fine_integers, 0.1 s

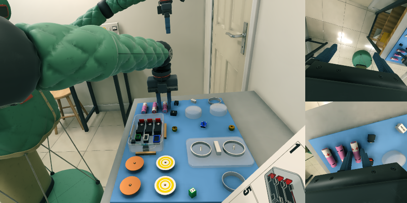R 719 -45 26, 0 1 -100, 100 -4 0, 26. L 762 339 258, 0 0 -100, 0 -100 0, 110. Base. Camera 738 -693 402, -9 87 -48, 99 4 -11
71942,-4482,2609,-22591,-21772,-66,2623,76241,33947,25822,31405,-6,-26,11000,0,0,0

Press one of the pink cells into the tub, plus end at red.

71922,-4481,2624,-22590,-21766,-76,0,76240,33956,25824,31398,-6,-33,11000,0,-1,1
